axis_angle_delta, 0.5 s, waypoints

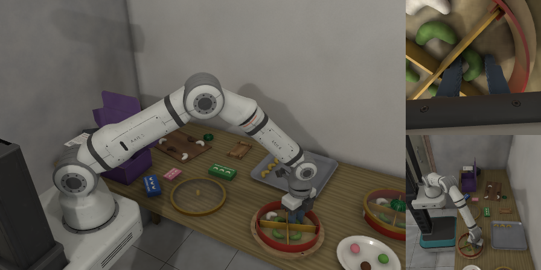R 422 -520 16, 1 0 -100, 92 -39 1, 28. Base. Camera -420 -696 835, 74 45 -51, 50 -87 -4

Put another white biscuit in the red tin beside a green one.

position: 0.4 0.5 4.4; rotation: -0.61 -0.53 -0.59 1.3
base: 0.0 0.0 0.0
